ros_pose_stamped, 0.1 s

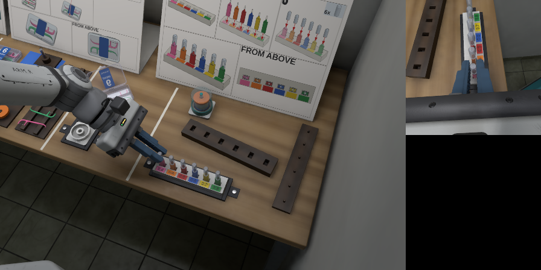R 331 -347 66, -32 -66 -68, -89 45 -1, 9. Base. Camera -64 -426 741, 54 -2 -84, -10 -99 -3
pose: {position: {x: 0.3311, y: -0.3469, z: 0.0663}, orientation: {x: 0.478, y: -0.781, z: 0.215, w: 0.339}}
gripper: {position: 0.0091}
base: {forward: 0.0000, left: 0.0000, turn_left: 0.000}

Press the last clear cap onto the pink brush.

pose: {position: {x: 0.3317, y: -0.3468, z: 0.0652}, orientation: {x: 0.479, y: -0.782, z: 0.213, w: 0.337}}
gripper: {position: 0.0001}
base: {forward: -0.0001, left: 0.0000, turn_left: 0.000}
